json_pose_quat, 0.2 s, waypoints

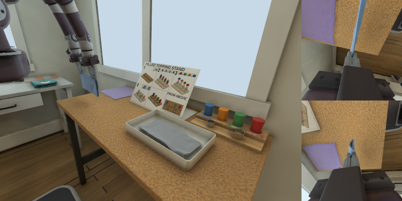R 462 99 191, 12 -1 -99, -99 0 -12, 5. L 464 291 193, 12 1 -99, -99 0 -12, 5. Base. Camera 74 -778 393, 66 65 -37, 70 -71 2
{"right": {"position": [0.462, 0.099, 0.191], "rotation": [0.039, -0.707, 0.705, -0.043], "gripper": 0.005}, "left": {"position": [0.464, 0.291, 0.193], "rotation": [0.043, -0.706, 0.706, -0.039], "gripper": 0.005}, "base": [0.000, 0.000, 0.000]}

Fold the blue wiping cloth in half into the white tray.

{"right": {"rotation": [0.036, -0.707, 0.706, -0.038]}, "left": {"rotation": [0.039, -0.706, 0.706, -0.034], "gripper": 0.004}, "base": [0.000, 0.001, 0.000]}
